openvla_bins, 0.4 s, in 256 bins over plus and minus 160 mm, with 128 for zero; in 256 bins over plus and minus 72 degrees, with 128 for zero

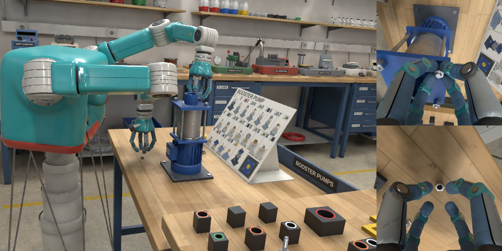R -177 91 1312, -7 96 27, -38 -27 88, 28, tips 0 -21 123, 20 0 123, 0 21 123, -20 0 123. L 34 -102 1217, -13 98 13, 36 -7 93, 11, tips 0 11 124, 12 0 124, 0 -13 124, -13 0 124. Base. Camera 498, 7 -96 -27

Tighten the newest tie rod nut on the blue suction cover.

128 128 128 128 128 128 57 128 128 128 128 128 128 128 128 128 128 128 128 128 128 128 128 128 128 0 128 115 120 109 128 116 128 147 115 147 128 116 128 128 128
